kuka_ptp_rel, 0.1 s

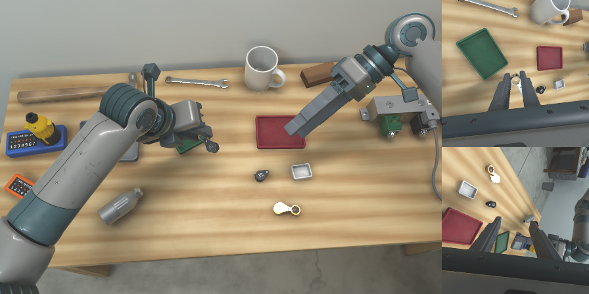R joints 66 9 -46 63 102 -95 20, 646 76 173, -39 71 -59, -29 51 81, 64. L joints 70 53 -68 95 89 -70 -137, 682 274 104, 23 -41 -88, 4 -90 43, 21. Torso joints 613. Camera 332 257 840, 39 -3 -92, -7 -100 1

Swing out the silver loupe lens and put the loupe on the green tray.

R: PTP_REL {A1 -0.06, A2 0.24, A3 0.11, A4 0.21, A5 0.05, A6 -0.14, A7 0.02}
L: PTP_REL {A1 1.87, A2 -3.41, A3 -1.80, A4 -5.62, A5 -1.73, A6 -3.80, A7 2.05}
L: GRIP(16.2)
